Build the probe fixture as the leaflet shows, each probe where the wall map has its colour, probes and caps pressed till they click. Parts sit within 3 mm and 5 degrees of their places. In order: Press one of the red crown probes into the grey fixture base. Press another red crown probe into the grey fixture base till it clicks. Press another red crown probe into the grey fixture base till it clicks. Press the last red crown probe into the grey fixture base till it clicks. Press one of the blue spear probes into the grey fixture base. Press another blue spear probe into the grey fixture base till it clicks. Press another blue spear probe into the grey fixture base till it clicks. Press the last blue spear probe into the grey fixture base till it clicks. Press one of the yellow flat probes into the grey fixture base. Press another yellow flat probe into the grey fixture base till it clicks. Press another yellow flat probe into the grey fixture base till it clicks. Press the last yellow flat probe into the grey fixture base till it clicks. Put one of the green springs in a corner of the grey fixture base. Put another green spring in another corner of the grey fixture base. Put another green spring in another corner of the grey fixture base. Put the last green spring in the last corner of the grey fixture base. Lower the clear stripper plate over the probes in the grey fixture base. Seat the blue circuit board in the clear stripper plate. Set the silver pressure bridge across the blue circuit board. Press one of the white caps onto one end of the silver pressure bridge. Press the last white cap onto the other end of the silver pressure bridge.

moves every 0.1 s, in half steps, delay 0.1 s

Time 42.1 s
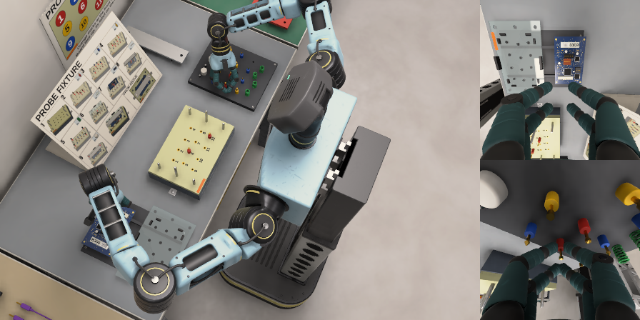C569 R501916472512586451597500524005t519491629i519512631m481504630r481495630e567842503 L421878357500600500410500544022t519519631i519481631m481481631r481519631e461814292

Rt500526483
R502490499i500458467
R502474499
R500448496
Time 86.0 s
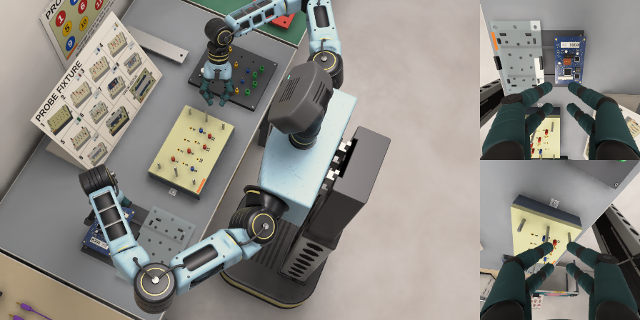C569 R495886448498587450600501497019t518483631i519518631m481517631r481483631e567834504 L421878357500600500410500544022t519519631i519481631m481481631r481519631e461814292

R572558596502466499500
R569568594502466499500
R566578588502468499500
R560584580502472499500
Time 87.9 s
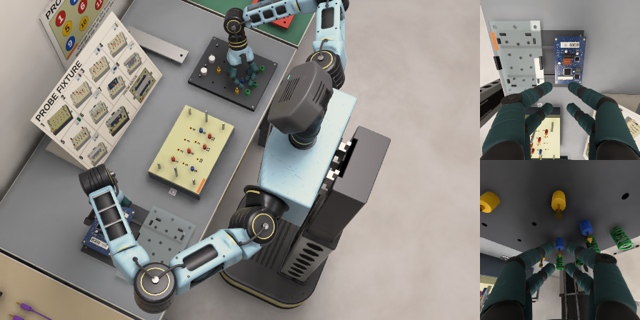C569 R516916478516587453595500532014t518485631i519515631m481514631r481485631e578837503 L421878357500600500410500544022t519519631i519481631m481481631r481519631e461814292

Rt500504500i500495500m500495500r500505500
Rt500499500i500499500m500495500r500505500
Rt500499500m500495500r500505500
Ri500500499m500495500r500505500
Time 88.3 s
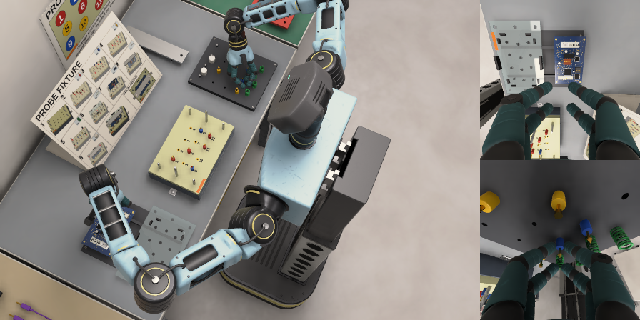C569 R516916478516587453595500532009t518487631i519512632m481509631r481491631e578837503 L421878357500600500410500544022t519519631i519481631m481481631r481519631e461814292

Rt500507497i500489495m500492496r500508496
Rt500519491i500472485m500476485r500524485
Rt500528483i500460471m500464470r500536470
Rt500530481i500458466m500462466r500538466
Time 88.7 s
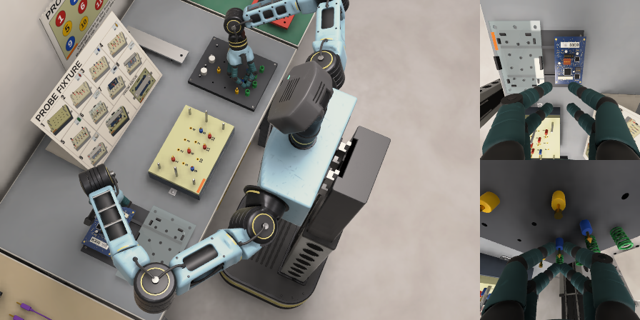C569 R517916478516587453595500532007t518488630i519511631m481505630r481494630e578837503 L421878357500600500410500544022t519519631i519481631m481481631r481519631e461814292

R502490499t500529482r500537467
R502476499t500528483
R496454491
R484434476500498500500
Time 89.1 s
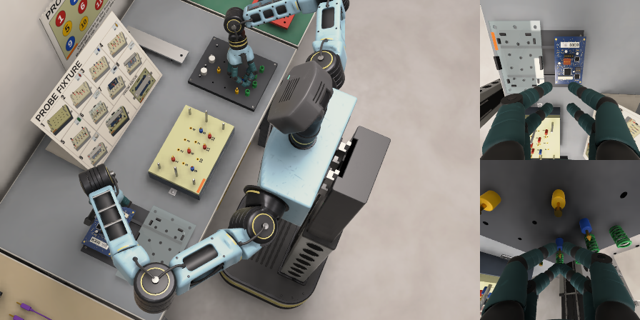C569 R517914478516587453595500532005t518489630i519510631m481504630r481495630e578836503 L421878357500600500410500544022t519519631i519481631m481481631r481519631e461814292

R470420456500496500500
R456416439500494500500
R444418425500494500500
R437422415500494500500
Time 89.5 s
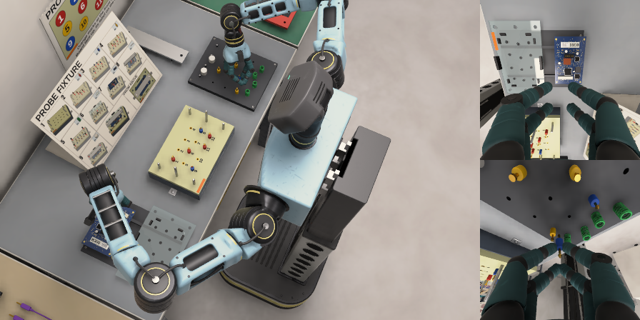C569 R512902472517587453594500534005t518489630i519510630m481504630r481495630e577835504 L421878357500600500410500544022t519519631i519481631m481481631r481519631e461814292

R435428409497494499500
R431434406497492499500
R429442403498492501500e396498492
R427446402498492501500e391492485
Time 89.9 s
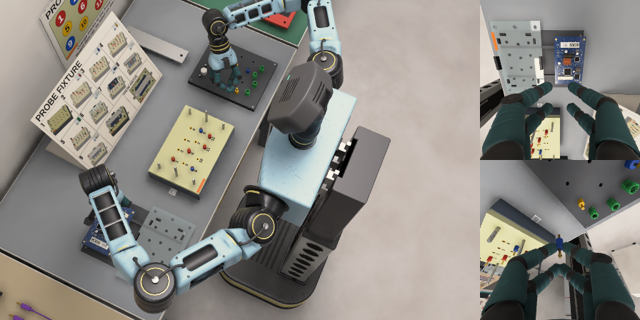C569 R501890458519587454593500538005t518489630i519510631m481504630r481495630e564835504 L421878357500600500410500544022t519519631i519481631m481481631r481519631e461814292

R426452400498494501500e386496474
R425458398498494501500e387496467
R424468397498494501500
R423478395501492502500
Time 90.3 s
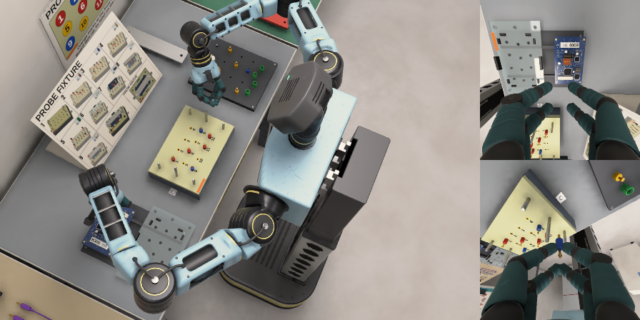C569 R488882441521587455591499542005t518489630i519510631m481504630r481495630e545835501 L421878357500600500410500544022t519519631i519481631m481481631r481519631e461814292

R422492396501492502500
R422512397499494503500
R430536405499494503500
R438562416499496503500
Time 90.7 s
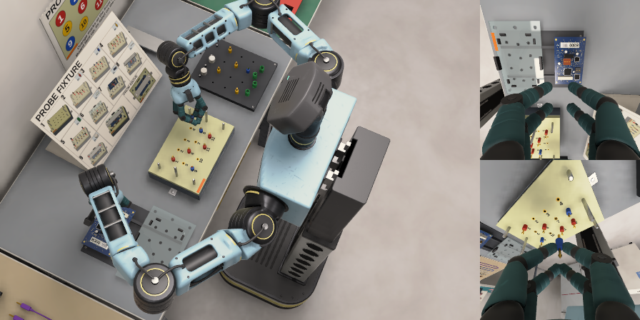C569 R475880424524587456589499546005t518489630i519510631m481504630r481495630e526835491 L421878357500600500410500544022t519519631i519481631m481481631r481519631e461814292

R455580437499496503500
R470588461
R486582480
R497566493
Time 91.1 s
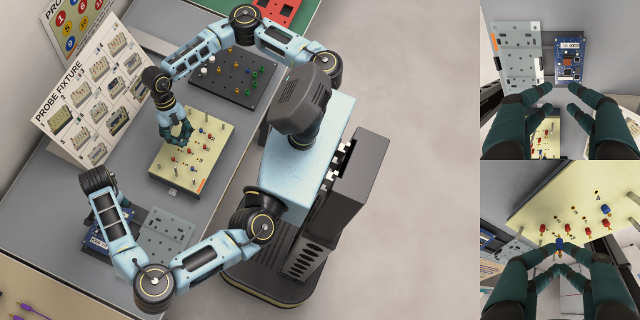C569 R466891412525586456587499549005t518489630i519510631m481504630r481495630e515840480 L421878356500600500410500544022t519519631i519481631m481481631r481519631e461814291

R502546499
hold
hold
R501502502
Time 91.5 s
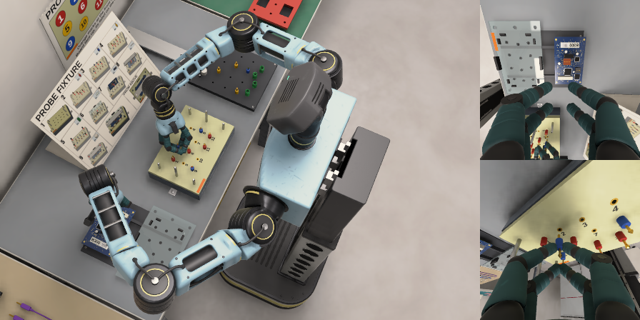C569 R465900411525587456587500549005t518489629i519510631m481504630r481495630e515844478 L421878357500600500410500544022t519519631i519481631m481481631r481519631e461814291

hold
hold
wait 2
R504504503
R504508505
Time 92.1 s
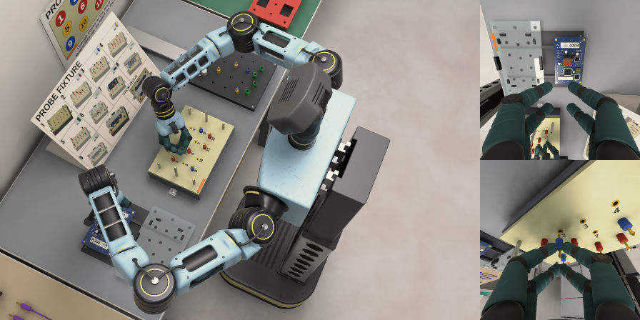C569 R465901411524587456587500549005t518489629i519510631m481504630r481495630e515844478 L421878357500600500410500544022t519519631i519481631m481481631r481519631e461814291

R504510505
R504508503
R504508500
R505506497t501527484i500458465
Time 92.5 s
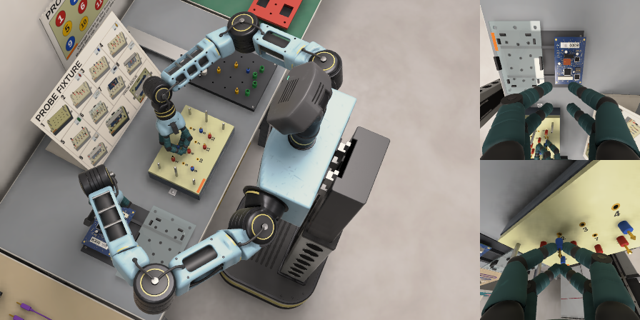C569 R465902411524587456587500549005t518489629i519510631m481504630r481495630e515845478 L421878357500600500410500544022t519519631i519481631m481481631r481519631e461814291

R504506498
R503506501
hold
hold
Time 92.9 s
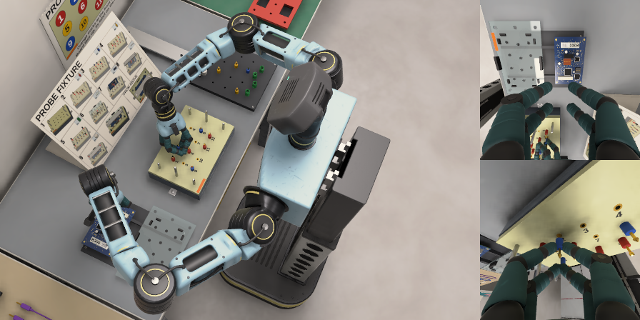C569 R465903411524587456587500549005t519489630i519510630m481504630r481495630e515845478 L421878357500600500410500544022t519519631i519481631m481481631r481519631e461814291

hold
R503508501
R502516499
R502522499
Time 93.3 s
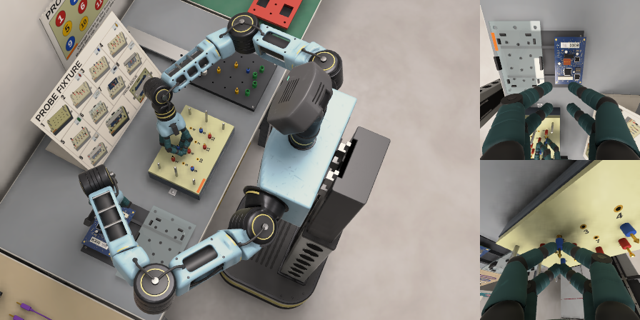C569 R465904411524587456587500549005t519489630i519510630m481504630r481495630e515845477 L421878357500600500410500544022t519519631i519481631m481481631r481519631e461814292

R502524499
hold
L501500502
hold
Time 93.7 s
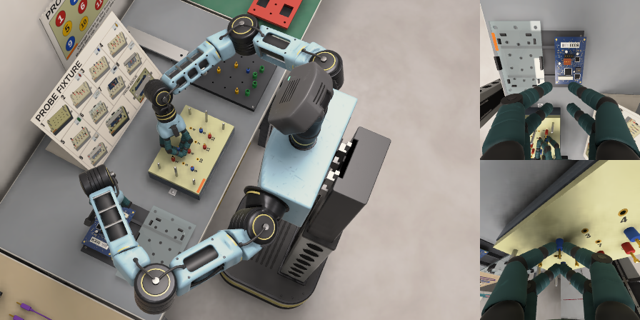C569 R465906411524587457587500549005t519489629i519510630m481504630r481495630e515846477 L421878357500600500410500544022t519519631i519481631m481481631r481519631e461814292

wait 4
R503508501t500514494i500475486m500478487r500522487
R503504501t501500500i500501500m500501500r500501500
R503502501t500498500i500502500m500502500r500498500
Rt500496500i500504500m500504500r500496500
R503498501t500496500i500504500m500503500r500496500
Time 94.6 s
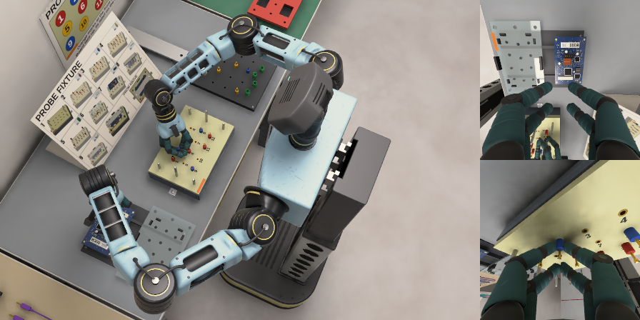C569 R465906411524587457587500549009t519488630i519512631m481507631r481494630e515846477 L421878357500600500410500544022t519519631i519481631m481481631r481519631e461814292

R504492500m500503500
R504480500t499500500m500505500r500495500
R505464502t500500501m500507500r500493500
R510440513500494500500t500499501i500501500
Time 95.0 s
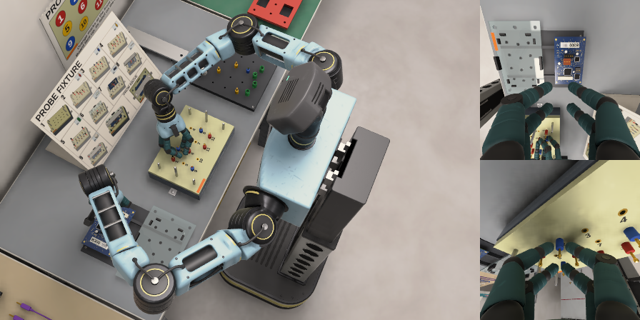C569 R465905411524587456587500549016t519484630i519516631m481510630r481490630e515846477 L421878357500600500410500544022t519519631i519481631m481481631r481519631e461814291

R522422527500488500500i500501500m500505501r500495501
R539416550500478500500i500501500
R556422571499468498500i500501500
R568438587499460498500m500501500
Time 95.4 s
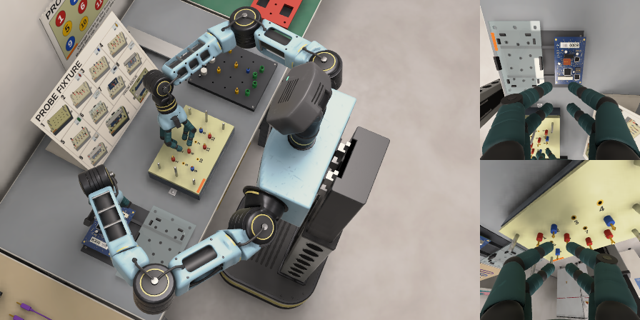C569 R468894415526587458585500553017t519483631i519517631m481516631r481484631e517841481 L421878357500600500410500544022t519519631i519481631m481481631r481519631e461814291

R575456597499456498500
R578472603499454498500e554478548
R580484604501452497500
R580496604501452497500
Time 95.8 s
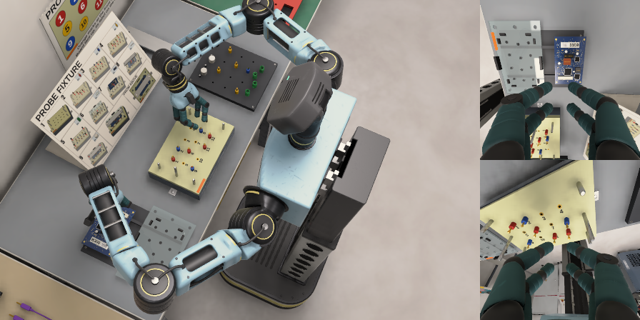C569 R479885430535587465570501571018t519483631i519517631m481517631r481483631e525837490 L421878357500600500410500544022t519519631i519481631m481481631r481519631e461814291

R580502604501452497500
R580510604501452497500
R581516605501452497500
R581522605502452499500
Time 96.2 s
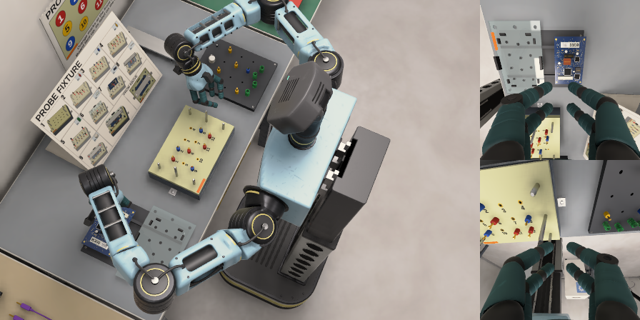C569 R492885447543587475549501587018t519483631i519517631m481517631r481483631e536835497 L421878357500600500410500544022t519519631i519481631m481481631r481519631e461814291

R578528604502452499500
R578534603501452497500
R578540603501454497500
R577548601501454497500
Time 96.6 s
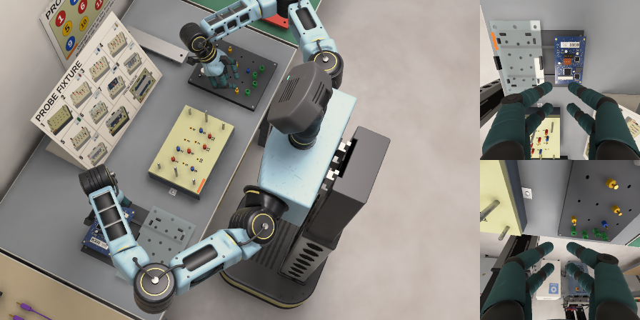C569 R505890465548587488524501597018t519483631i519517631m481517631r481483631e549835502 L421878357500600500410500544022t519519631i519481631m481481631r481519631e461814291

R573556598502456499500
R568566592502458499500e563500508
R563576581502462499500
R550580563500470500500
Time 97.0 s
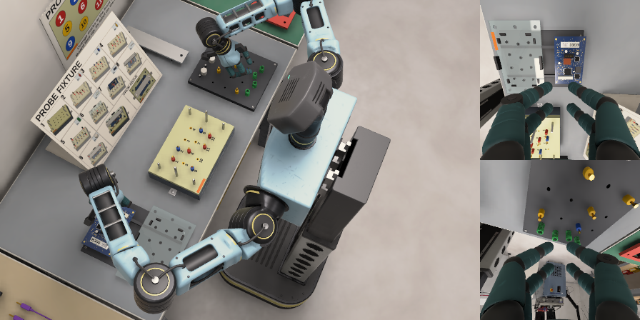C569 R517899482550587500499501600018t519483631i519517631m481517631r481483631e561836504 L421878357500600500410500544022t519519631i519481631m481481631r481519631e461814292

R534578544500478500500
R521568525
R511552510
R506532504
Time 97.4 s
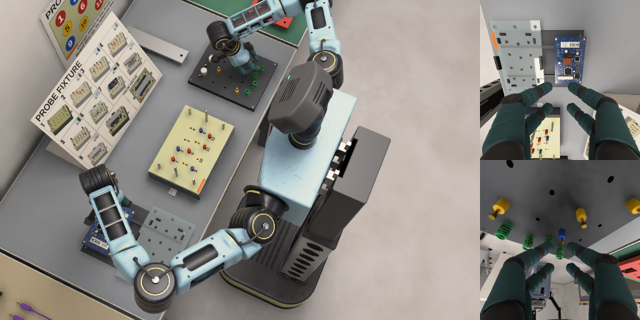C569 R523911491550586506485501599018t519483631i519517631m481517631r481483631e566838504 L421878357500600500410500544022t519519631i519481631m481481631r481519631e461814292

hold
R502504499
hold
hold
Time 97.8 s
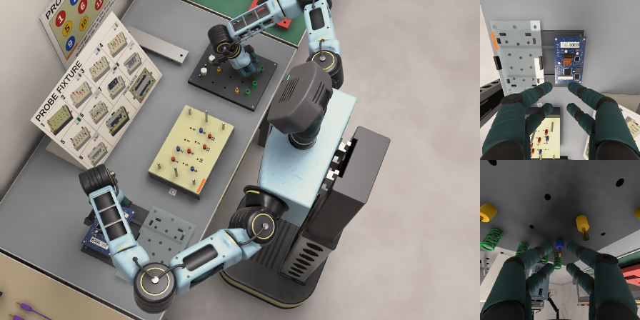C569 R524916491550587507484501599018t519483631i519517631m481517631r481483631e566839504 L421878357500600500410500544022t519519631i519481631m481481631r481519631e461814292

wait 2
Rt499504500i500495500m500495500r500505500
hold
Rt500504500m500495500r500506500
Rt500505500i500495500m500495500r500506500
Ri500495500m500495500r500506500
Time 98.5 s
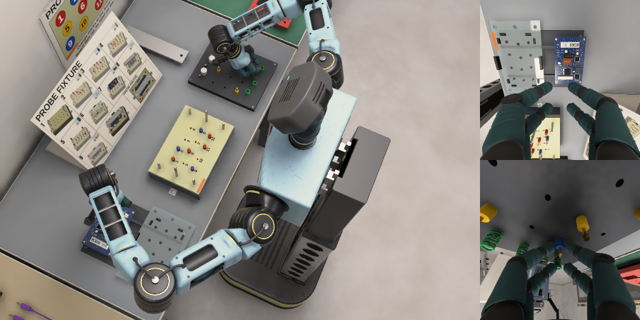C569 R524916491549587507484501599011t518487631i519513631m481513631r481488631e565839504 L421878357500600500410500544022t519519631i519481631m481481631r481519631e461814292

Rt500499500i500501500m500495500r500506500
Rm500495500r500505500
Ri500500499m500495500
Rt500508497i500488496m500491496r500509495
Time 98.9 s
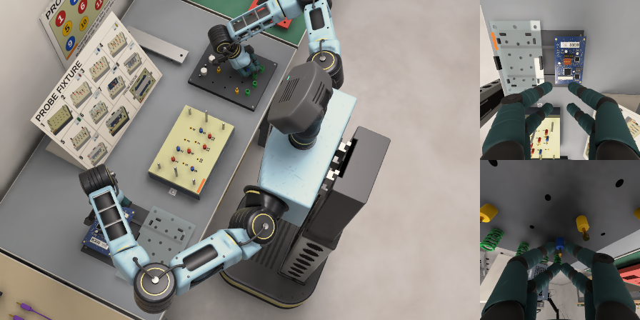C569 R524916491549587507484501599011t519486631i519514631m481508631r481494632e565839504 L421878357500600500410500544022t519519631i519481631m481481631r481519631e461814292

R502500499t500520491i500471485m500475484r500526483
Rt500529483i500459471m500463469r500538468
Rt500530481i500458467m500462466r500539465
hold
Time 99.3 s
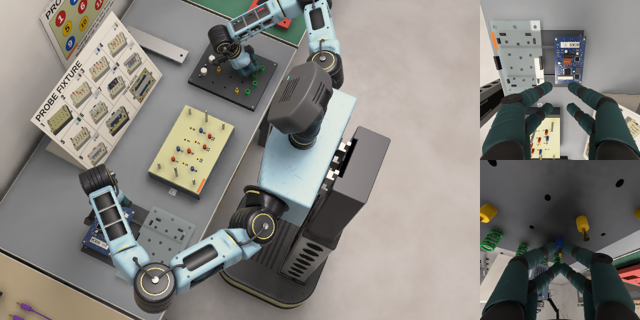C569 R524916491549587507484501599005t519490630i519511631m481505630r481496630e565839504 L421878357500600500410500544022t519519631i519481631m481481631r481519631e461814292

Rm500463467
R502490499t500526484i500460470m500465471r500536469
R501472497t500521489i500467478m500471479r500530478
R491450486t500515493i500474485m500479486r500523485
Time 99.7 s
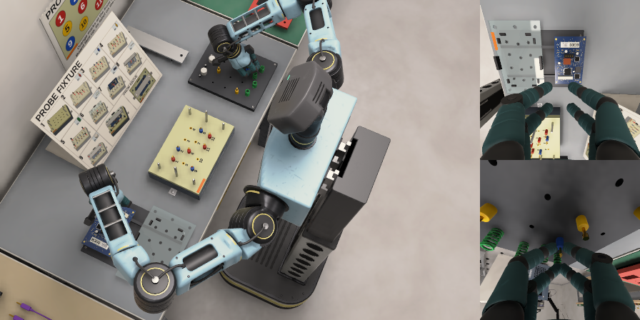C569 R524915491549587507484501599005t518490630i519511631m481505630r481496630e566839504 L421878357500600500410500544022t519519631i519481631m481481631r481519631e461814292

R477432466500498500500t500513494i500478488m500482489r500520488
R460422444t500515494i500475487m500480488r500522487
R444418425500496500500t500518491i500471483m500475484r500526483
R433422410t500521489i500467479m500471480r500529479e412478491
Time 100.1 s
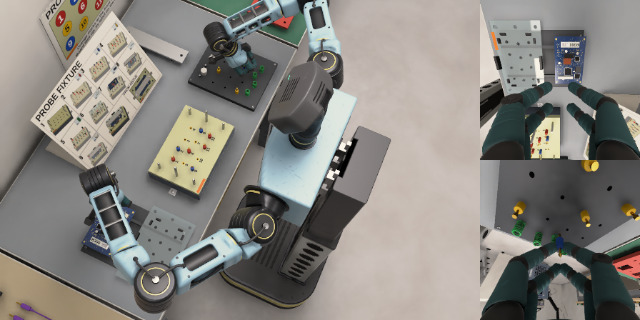C569 R519904485549587508484500599006t518489630i519511631m481506630r481496630e564837504 L421878357500600500410500544022t519519631i519481631m481481631r481519631e461814292

R429426401499496498500t500524486i500464475m500468476r500533475e392464483
R427432397t500526484i500461471m500465471r500536470e384446475
R426438396499496498500t500529482i500458466m500462467r500538466e380436462 Le497502504
R423444395t500528482e378428447
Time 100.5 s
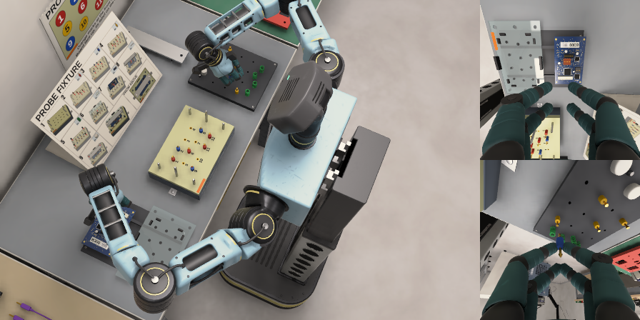C569 R507892469549587509481500598005t518490630i519511631m481505630r481496630e548832502 L421878357500600500410500544022t519519631i519481631m481481631r481519631e461814292

R421450394500496500500e381434435
R420456392e387450425
R418466388501496502500e393462416
R417476387e396472403
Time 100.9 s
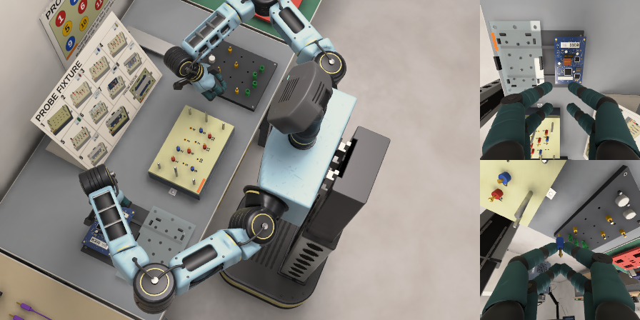C569 R493884452549586511479500598005t518490630i519511631m481505630r481496630e529821493 L421878357500600500410500544022t519519631i519481631m481481631r481519631e461814292

R416490385499496503500e405486397
R421514389e411508392
R426540396498496501500
R440566416
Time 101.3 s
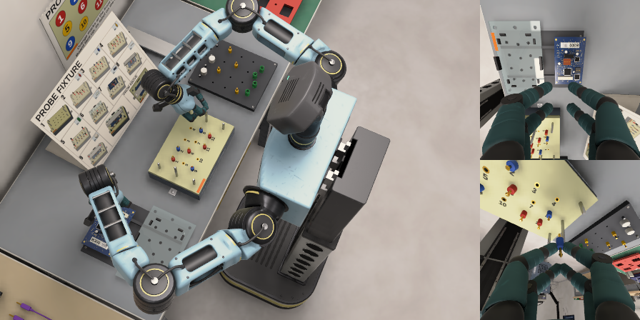C569 R479883433549586512477500597005t518490630i519511631m481505630r481496630e512818476 L421878357500600500410500544022t519519631i519481631m481481631r481519631e461814292

R459582442499498503500
R477582466
R492570484
R499548494
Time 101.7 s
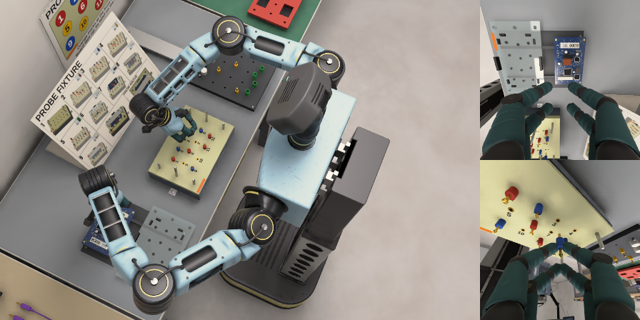C569 R472896424550586512476500597005t518490630i519511631m481505630r481496630e504826463 L421878357500600500410500544022t519519631i519481631m481481631r481519631e461814292

R501528497
Rt500525485i500460469m500465471r500536470
Rt500520490i500466477m500471479r500530478
Rt500515494i500473485m500478487r500523486
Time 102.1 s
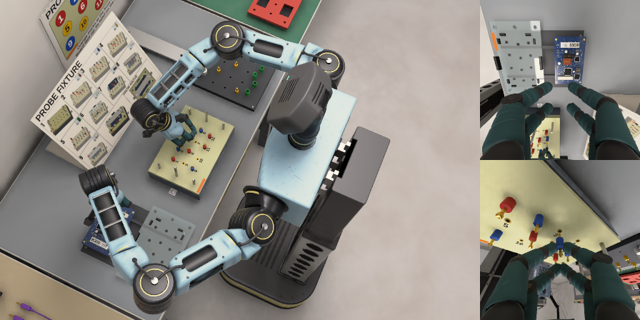C569 R471901423549586512476500597005t518490630i519511631m481505630r481496630e503830461 L421878357500600500410500544022t519519631i519481631m481481631r481519631e461814291

Rt500512495i499477487m500482489r500519488
Ri499477488
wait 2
R503502501
R501506502
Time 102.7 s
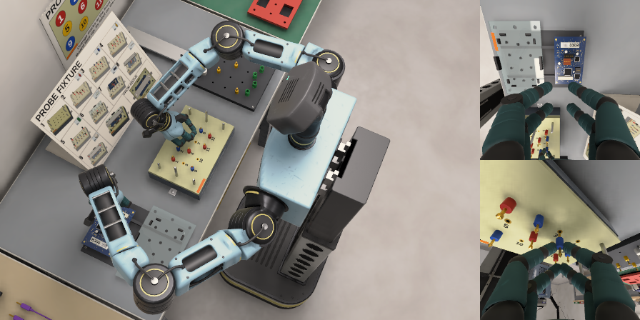C569 R471901423549587512476500597006t518489630i519511631m481506630r481496630e503830461 L421878357500600500410500544022t519519631i519481631m481481631r481519631e461814291

R501508502
R503508501
R505506502
R508506503
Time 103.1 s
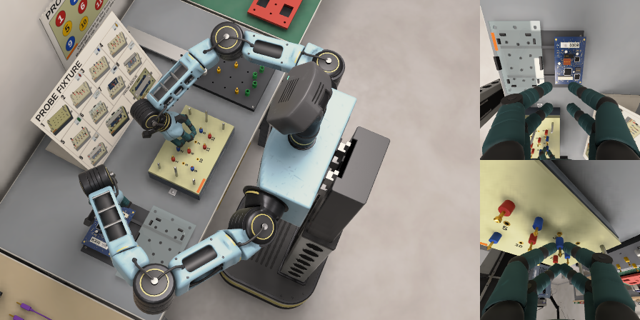C569 R471902423549587512476500597006t518489630i519511631m481506630r481496630e503830461 L421878357500600500410500544022t519519631i519481631m481481631r481519631e461814291

R505506502
R503506501
hold
hold
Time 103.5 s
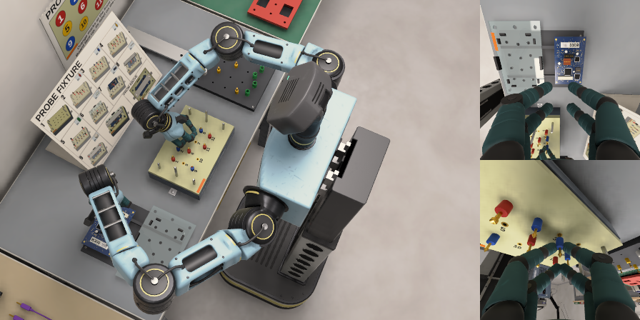C569 R472903423548587512476500597006t518489630i519511631m481506630r481496630e503831461 L421878357500600500410500544022t519519631i519481631m481481631r481519631e461814291

Rt501517492i499473484m500477486r500523485
Rt501520490i499469480m500473482r500527481
Rt501522488i499465476m500469478r500531477
Rt500525486i499462472m500466474r500534473
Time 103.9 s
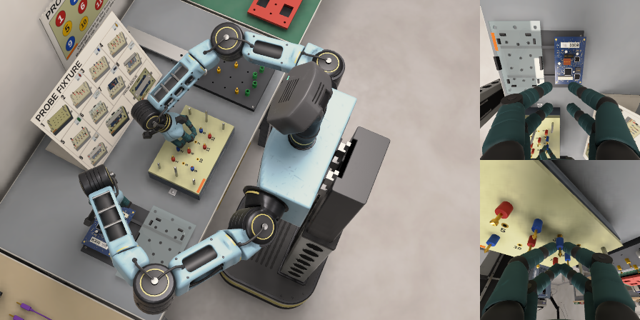C569 R471903423548587512476500597005t519489630i519511631m481506630r481496630e503831461 L421878357500600500410500544022t519519631i519481631m481481631r481519631e461814292

R503506501t500528482i499458465m500462467r500538466
R504512500i499458465
R504518500t500528483
R504522500i499458465
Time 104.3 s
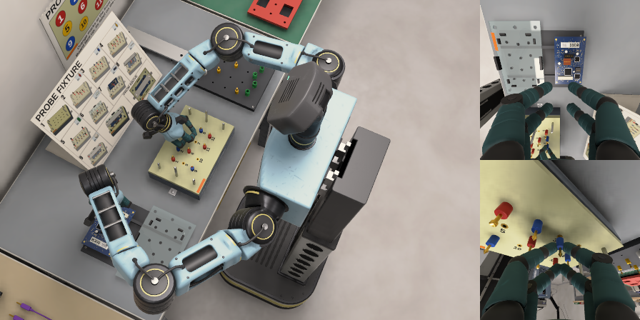C569 R471904423548587512476500597005t519490630i519511631m481505630r481496630e503831460 L421878357500600500410500544022t519519631i519481631m481481631r481519631e461814292

R504520500
R504518500
hold
R503510501
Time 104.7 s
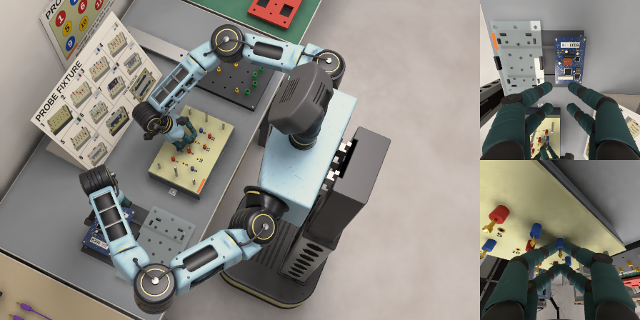C569 R472906423548587512476500597004t518490630i519511630m481505630r481496630e503832460 L421878357500600500410500544022t519519631i519481631m481481631r481519631e461814292

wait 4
R503508501t500515493i500475486m500478487r500522486
R503504501t500501500i500501500m500499500r500499500
R503502501t500498500i500502500m500502500r500498500
Rt500496500i500504500m500504500r500496500
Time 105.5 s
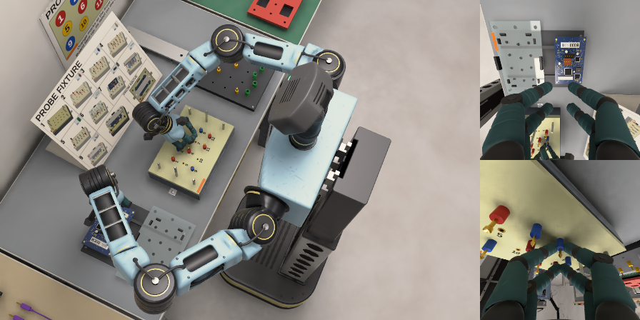C569 R472906423548587512476500597007t518489630i519512631m481506630r481494630e503832460 L421878357500600500410500544022t519519631i519481631m481481631r481519631e461814292

R503498501t500494500i500505500m500508500r500491500
R504492500t500493500i500505500m500508500r500490500
R504478500t500496501m500507501
R506462504t500499501i500501500m500505501
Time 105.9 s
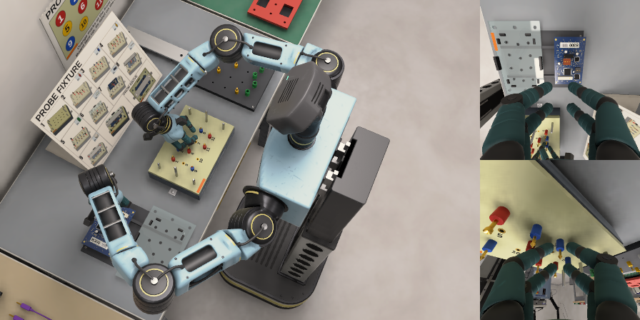C569 R472905423548587512476500597019t518482630i519517631m481514630r481486630e503832460 L421878357500600500410500544022t519519631i519481631m481481631r481519631e461814292

R510440517500502500500
R515424537500504500500
R527426567500508500500
R540440594499510498500e548458581
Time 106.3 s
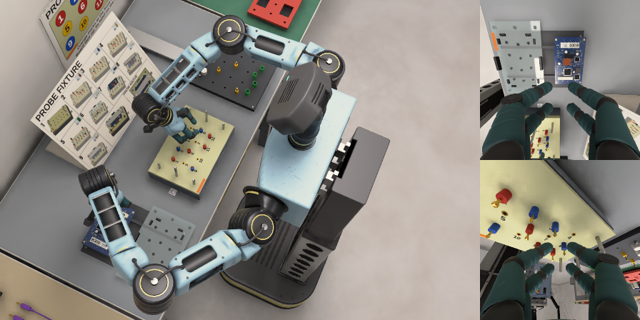C569 R473896426548587511477500597020t518482631i519518631m481517631r481483631e504828464 L421878357500600500410500544022t519519631i519481631m481481631r481519631e461814291

R550462614499512498500e561466591
R552484624499514498500
R554502627501514497500
R554516627501514497500
